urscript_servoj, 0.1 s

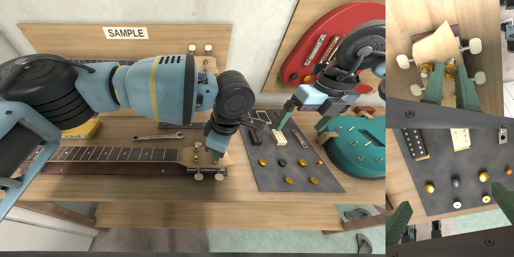R joints 130 58 -89 107 -80 100 50, 479 -309 1016, 0 0 -100, -1 -100 0, 110. L joints 127 2 -95 92 99 -85 153, 428 -73 946, 0 0 -100, -89 45 0, 16. Torso joints 393. Base. Camera 200 0 1297, 69 0 -72, 1 -100 0
servoj([2.2755, 1.0196, -1.5460, 1.8702, -1.3974, 1.7387, 0.8721]) # right
rq_move(1) # right
servoj([2.2154, 0.0330, -1.6525, 1.6087, 1.7259, -1.4905, 2.6625]) # left
rq_move(218) # left
set_torso([0.393])
set_base([0.000, 0.000, 0.0000])

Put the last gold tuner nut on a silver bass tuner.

rq_move(2) # right
servoj([2.2100, 0.0329, -1.6603, 1.6196, 1.7105, -1.4813, 2.6738]) # left
rq_move(255) # left
